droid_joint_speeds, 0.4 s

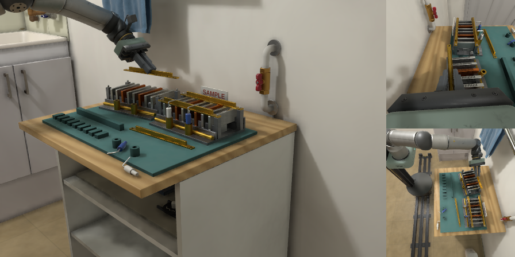R joints -144 -71 -123 68 -109 85 -68, 721 -270 132, 14 -77 -62, -98 -18 0, 12. Torso joints 455. Base. Camera -59 -1367 400, 62 71 -34, 75 -66 -2

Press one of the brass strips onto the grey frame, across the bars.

[-0.04, -0.10, -0.04, -0.04, -0.05, -0.03, 0.06, 1.00, 0.000, 0.000, 0.000, 0.000]
